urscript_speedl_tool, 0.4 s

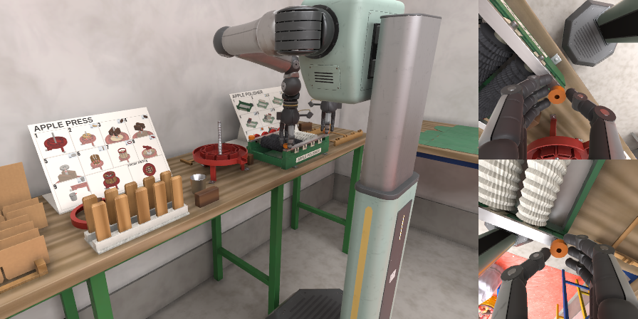R 416 384 1474, 1 100 0, 29 0 96, 26, tips 0 -21 145, 23 18 147, 0 23 147, -23 19 146. L 200 386 1257, 0 100 -1, 6 -1 -100, 26, tips 0 21 145, 23 -18 147, 0 -23 147, -23 -19 146. Base. Camera 499, 0 34 94, 100 1 0

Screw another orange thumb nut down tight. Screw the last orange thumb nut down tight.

speedl(in_tool([0.000, 0.000, 0.000, 0.00, 0.00, 0.14]), a=5) # right
rq_move(239) # right
set_thumb([0.000, 0.040, -0.018]) # right
set_index([0.000, -0.023, -0.008]) # right
set_middle([0.000, -0.027, -0.008]) # right
set_ring([0.000, -0.018, -0.006]) # right
speedl(in_tool([0.000, 0.002, 0.001, 0.00, 0.00, 0.12]), a=5) # left
rq_move(240) # left
set_thumb([0.000, -0.031, -0.013]) # left
set_index([0.000, 0.018, -0.008]) # left
set_middle([0.000, 0.024, -0.007]) # left
set_ring([0.000, 0.017, -0.006]) # left
set_base([0.000, 0.000, 0.000])
